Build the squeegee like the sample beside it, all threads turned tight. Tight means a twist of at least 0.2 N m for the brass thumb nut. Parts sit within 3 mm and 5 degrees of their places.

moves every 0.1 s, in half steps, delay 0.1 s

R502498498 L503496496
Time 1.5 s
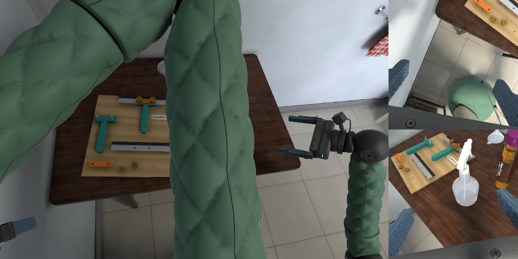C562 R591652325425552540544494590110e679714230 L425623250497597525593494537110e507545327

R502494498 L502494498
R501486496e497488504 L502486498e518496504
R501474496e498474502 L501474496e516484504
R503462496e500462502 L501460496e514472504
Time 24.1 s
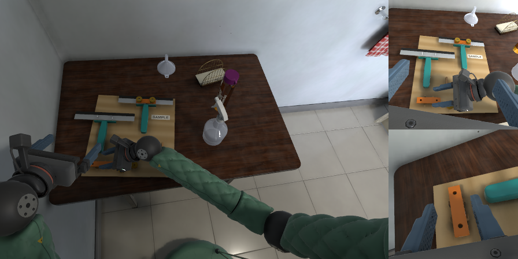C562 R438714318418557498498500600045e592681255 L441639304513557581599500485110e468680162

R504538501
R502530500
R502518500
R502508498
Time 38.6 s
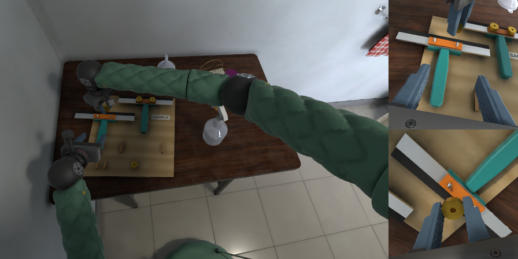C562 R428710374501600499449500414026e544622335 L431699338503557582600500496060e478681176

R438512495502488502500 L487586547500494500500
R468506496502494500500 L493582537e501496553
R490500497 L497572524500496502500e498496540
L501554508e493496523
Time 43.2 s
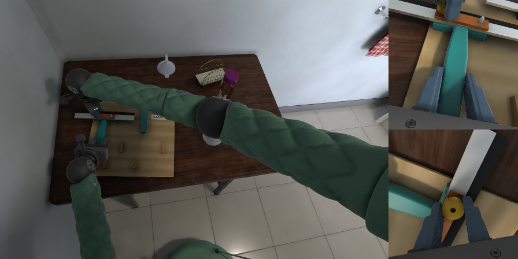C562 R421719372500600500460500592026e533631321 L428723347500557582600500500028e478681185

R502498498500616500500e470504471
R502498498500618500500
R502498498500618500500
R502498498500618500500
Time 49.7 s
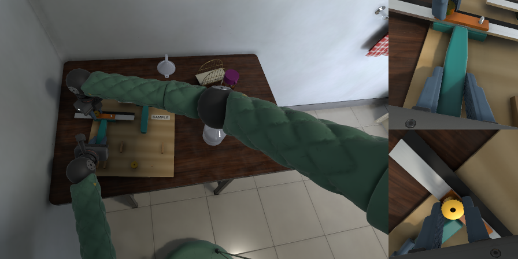C562 R421719372500600499567500574025e534626326 L429723347500557582600500501028e478681185

R502496500502614500500
R502496500500616500500
R502496500500614500500
R502496500502614500500
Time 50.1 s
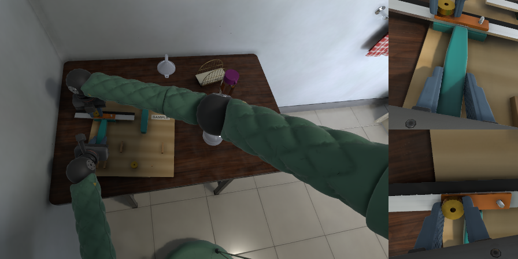C562 R421719372500600499600500499025e533629323 L429723347500557582600500500028e478681185

R504496501502616500500e474506472
R504496501500602500500
R504496501500558500500
R502496498
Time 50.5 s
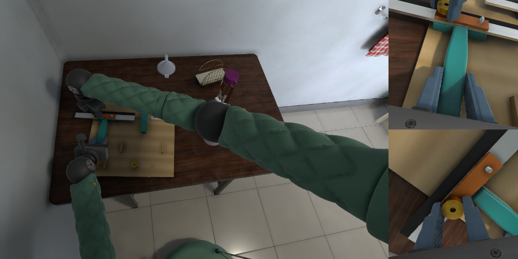C562 R421719372500600500577500436025e533632319 L429723347500557582600500500028e478681185

hold
hold
R502496500500500500510
R502496500500500500509
hold
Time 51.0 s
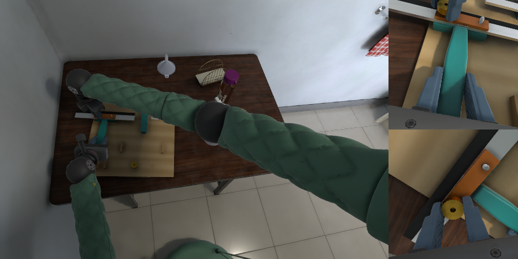C562 R421719372500600500576500435031e532632319 L429723347500557582600500500028e478681185

hold
R504496499500486500500
R504496499500444500500
R504496499500404502500
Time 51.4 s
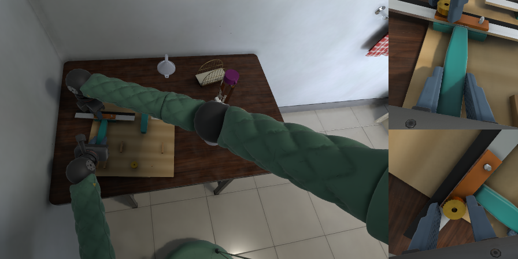C562 R421719372500600500582500442034e532631320 L429723347500557582600500500028e478681185

R504494499500386502500
R502494500500386502500
R502494500500386500500
R504496499500384500500e479482503
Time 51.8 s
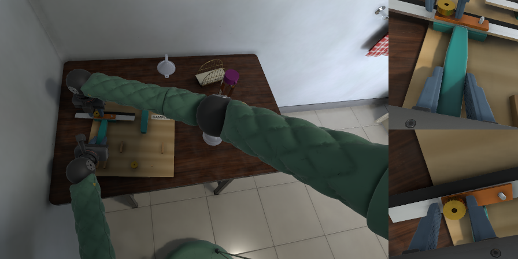C562 R421719372500600500598500521034e533627324 L429723347500557582600500500028e478681185

R502494498500384500500
R502496498500386502500
R502494498500386502500
R504496499500384500500
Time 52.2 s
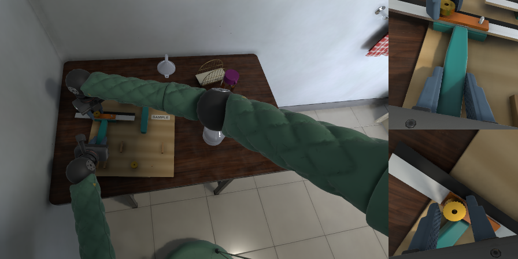C562 R421719372500600500548500588034e534625327 L429723347500557582600500500028e478681185

R504494499500384500500
R504496501500386500500e477486495
R504496501500384500500
R502496498500384500500
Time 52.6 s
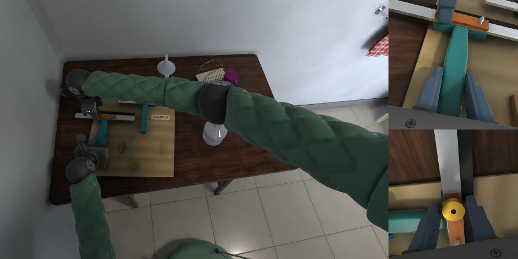C562 R421719372500600500465500594034e534622329 L429723347500557582600500500028e478681185

R502494498500386500500
R502496498498388500500
R504496499498392500500
R504494499500392500500
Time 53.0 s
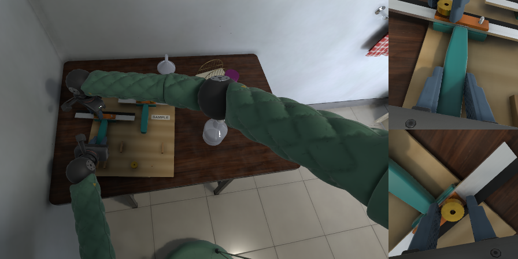C562 R421719372500600500407500537034e533618331 L429723347500557582600500500028e478681185

R502494498500390502500
R502494498500390502500e470476500
R502496498500388500500e463456505
R502494500500392500500e461458503
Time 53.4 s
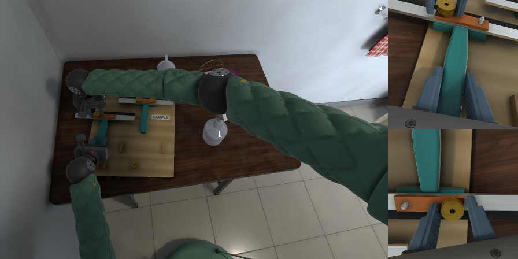C562 R421719372500600500410500457034e532612335 L429723347500557582600500500028e478681185

R502494500500392500466
R502494498500422500500
R503496496500468500500
R505496497
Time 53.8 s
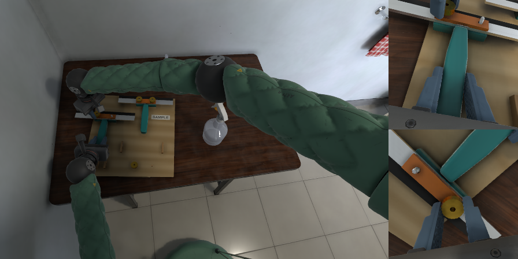C562 R421719372500600500454500411026e531608336 L429723347500557582600500500028e478681184

hold
R505496497500532500500
R502496498500576500500
R503496496500602500500
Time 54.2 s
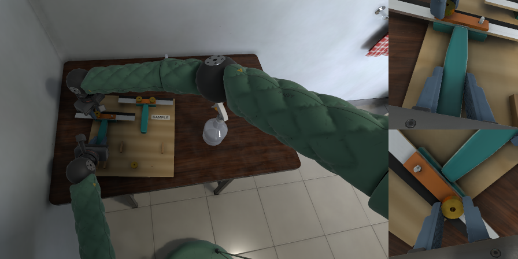C562 R421719372500600500440500420026e531609336 L429723346500557582600500499028e478681184

R503496496500610500500
R505496497500610500500
R503496496500610502500e483520475
R503496496500610502500
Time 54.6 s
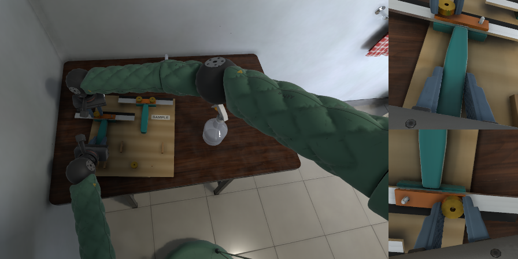C562 R421719372500600500401500487026e531611335 L429723346500557582600500500028e478681184

R503496496500612500500
R503496496500612500500
R503496496500612502500
R502496498500610502500
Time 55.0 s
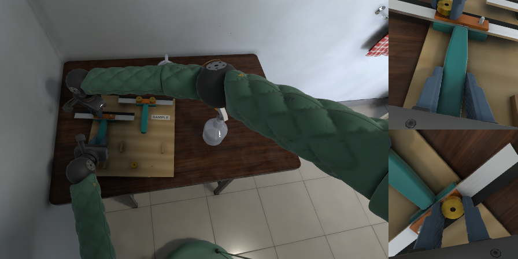C562 R421719372500600500423500564025e532613334 L428723346499557582600500501028e478681185

R502496498500610502500e481522477
R500496498500612500500
R502496498500610500500
R502496498502608502500
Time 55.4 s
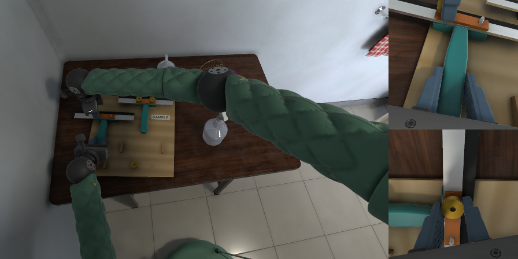C562 R421719372501600500494500600025e532616333 L428723347499557582600500501028e478681185

R502496498502610500500
R502496500500610500500
R502496500500608500500
R502496500502610500500
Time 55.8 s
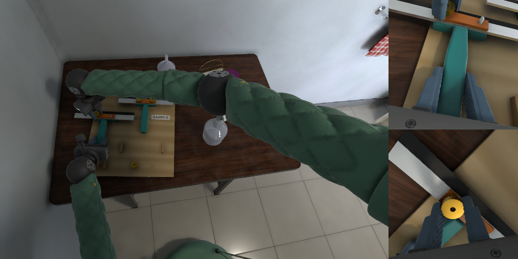C562 R421719372500600499568500573025e533618332 L428723347499557582600500500028e478681185

R502496500502612500500
R502496500502610500500
R504496501502610500500
R504496501502612500500
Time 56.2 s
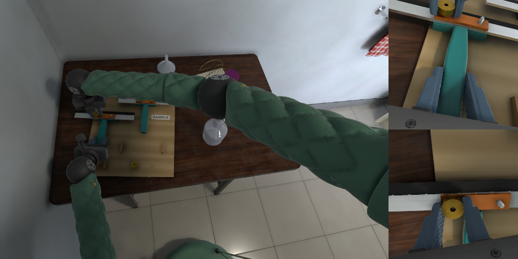C562 R421719372500600500600500501025e533620330 L429723347500557582600500500028e478681185

R504496501500616500500
R502496500500588500500
R502496500500540502500
R502496500500510502500
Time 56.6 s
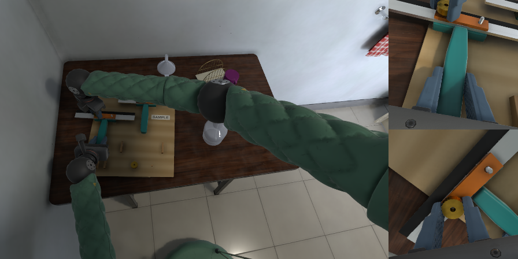C562 R421719372500600500577499437025e534622329 L429723347500557582600500500028e478681185

R504496501
R504496501502500500510
R504496501502498500509
hold
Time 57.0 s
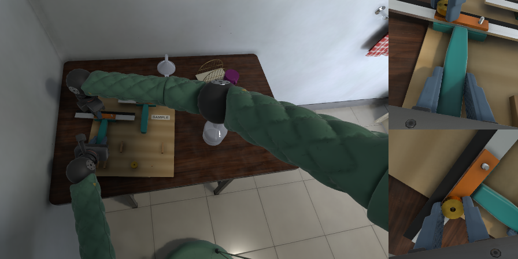C562 R421719372500600500576500435025e534622329 L429723347500557582600500500028e478681185

hold
hold
R502496498500470500500
R502496498500424500500
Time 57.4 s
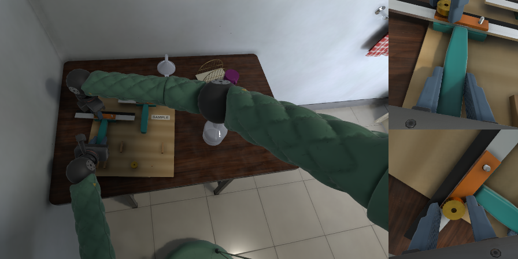C562 R421719372500600500578500438034e534621329 L429723347500557582600500500028e478681185

R502494498500396500500e477492491
R502496498500390502500e477486495
R503498496500390500500
R504494501500388500500
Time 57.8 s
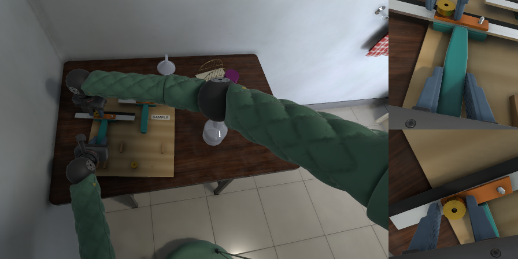C562 R421719372500600500600500507034e533619331 L429723347500557582600500500028e478681185

R502494498500390500500
R504494499500390500500
R503494496500392502500
R502496498500390502500
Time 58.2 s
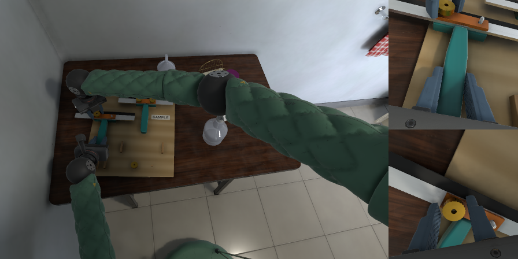C562 R421719372500600500563500577034e533616333 L429723347500557582600500500028e478681184

R502496500500388500500
R502496498500388500500
R502496498500390500500
R502494498500390500500
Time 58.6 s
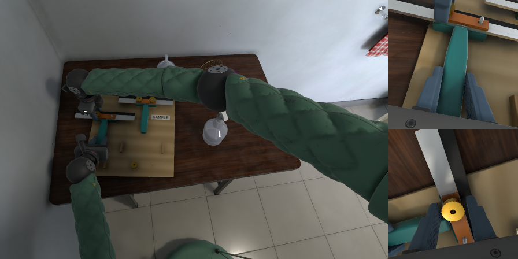C562 R421719372500600500486500599034e532614334 L429723347500557582600500500028e478681184

R502494498500390500500
R504494499500388500500
R504496499500390500500
R502496498500392500500
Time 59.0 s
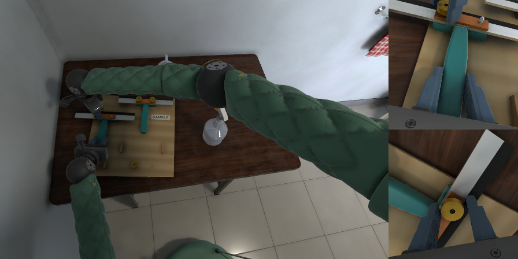C562 R421719372500600500419500558034e532611335 L429723347500557582600500500028e478681184

R502496498500390500500
R502494498500390500500
R504494499500390500500
R504496499500388500500
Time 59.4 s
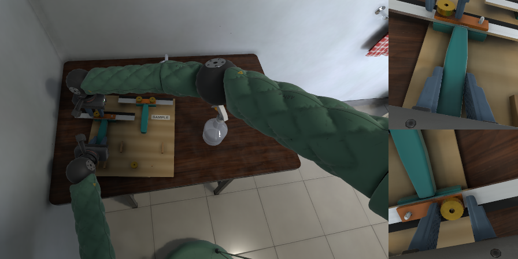C562 R421719372500600500402500481034e531609336 L429723347500557582600500500028e478681184

R502496498500388500500
R502496498500390500500
R502496498500414500466
R504496499500458500500
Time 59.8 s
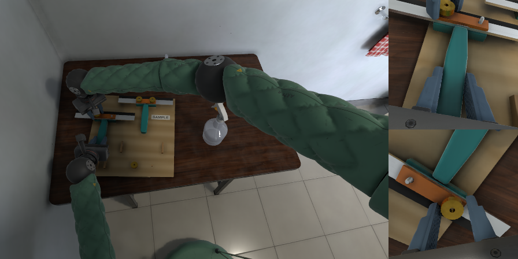C562 R421719372500600500445500416034e530608336 L429723347500557582600500500028e478681184

hold
hold
R504494499500524500500
R502496498500566500500
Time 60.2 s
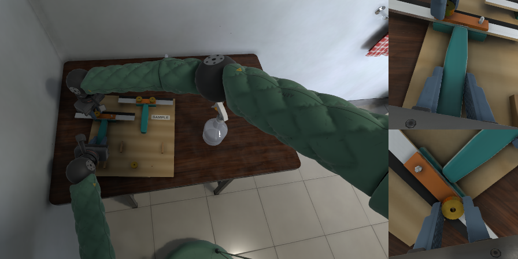C562 R421719372500600500452500412026e530608336 L429723347500557582600500499028e478681184

R502496498500598500500
R502496498500610500500
R505496497500610500500
R503496496500612500500
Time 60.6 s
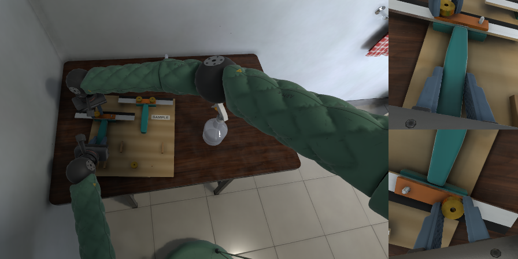C562 R421719372500600500407500464026e530609336 L429723347500557582600500500028e478681184

R503496496500610502500
R502496498500608502500
R502496498500610500500e486530470
R502496498500612500500e489540466
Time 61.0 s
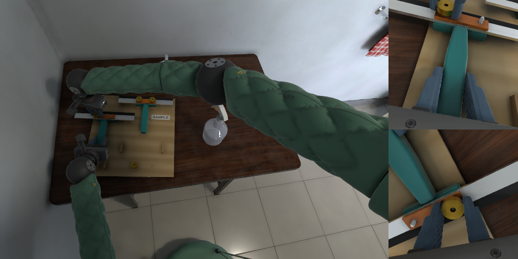C562 R421719372500600500410500543026e531612335 L429723347500557582600500500028e478681185

R505496497500610502500
R502496498502610502500
R502496498502612500500
R502496498500610500500
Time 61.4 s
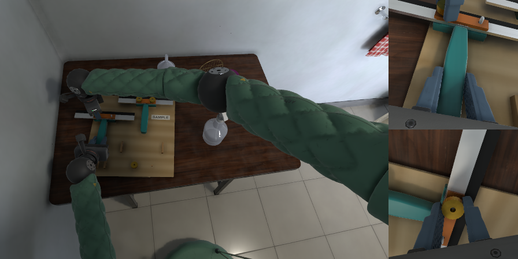C562 R421719372500600500470500596026e533616333 L428723347500557582600500500028e478681185

R502496498500608500500
R502496498500608500500
R502496500502612500500
R502496500502612500500e480516473
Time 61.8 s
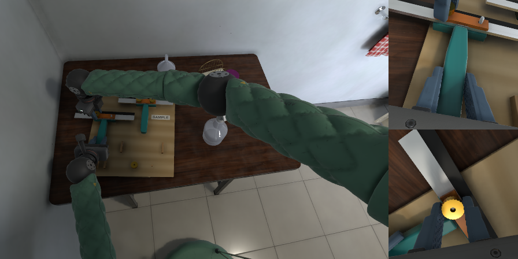C562 R421719372500600500549500587026e533618332 L429723347500558582600500500028e478681185

R502496500502608500500
R502496498500608500500
R502496500500612500500
R502496500500616500500
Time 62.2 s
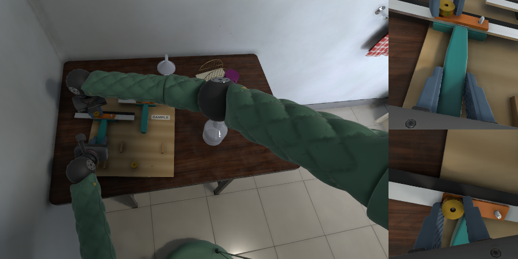C562 R421719372500600500597500525026e533621329 L429723347500558582600500500028e478681185

R504496501502618500500
R504496501502614500500
R502496500500588500500
R502496500500546500500
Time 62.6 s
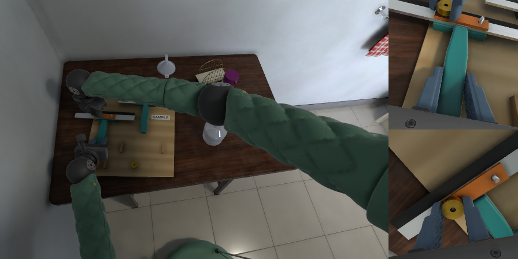C562 R421719372500600500583500445026e534624327 L429723347500557582600500500028e478681185

hold
hold
R504496499500500500510
R504494499500500500508
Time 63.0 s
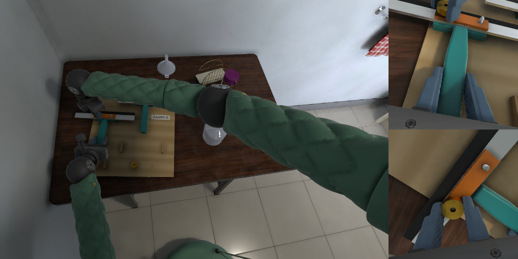C562 R421719372500600500576500436026e534624327 L429723347500557582600500500028e478681185

hold
R502496500
R502498498500492500500
R502496498500452502500
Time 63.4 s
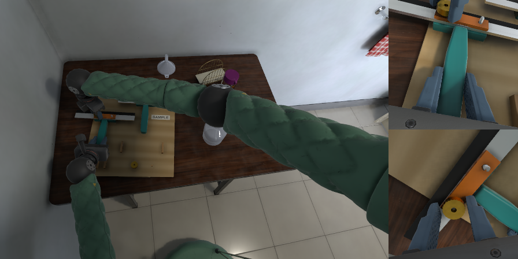C562 R421719372500600500577500436034e533624327 L429723347500557582600500500028e478681185

R502494498500408502500
R504494499500390500500
R504494499502384500500
R504496501500386500500
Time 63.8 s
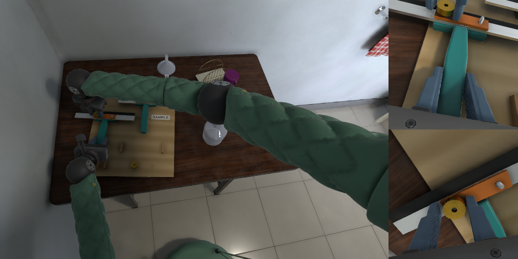C562 R421719372500600500600500496034e534621330 L429723347500557582600500499028e478681185

R502496498500390500500
R502496498500390502500
R504494499500392500500
R502494498500390500500
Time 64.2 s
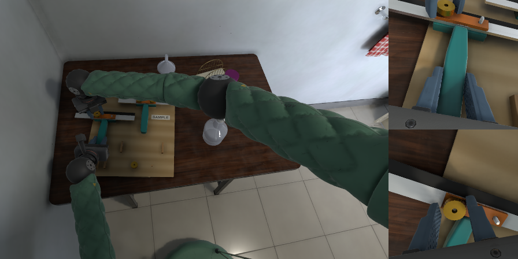C562 R421719372500600500571500570034e533618332 L429723347500557582600500500028e478681185

R500496498500388500500
R504496499500390500500
R502494498500392500500
R502494498500390500500
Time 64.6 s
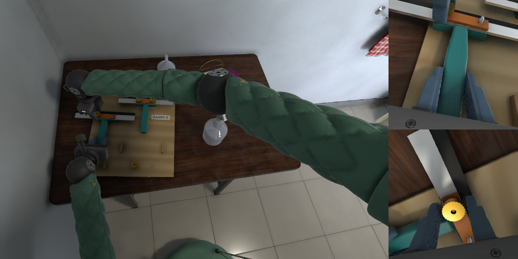C562 R421719372500600500497500600034e533615333 L429723347500557582600500500028e478681185

R502496498500390500500e468476496
R504496499498390500500
R502492500500388500500
R503496496500388500500
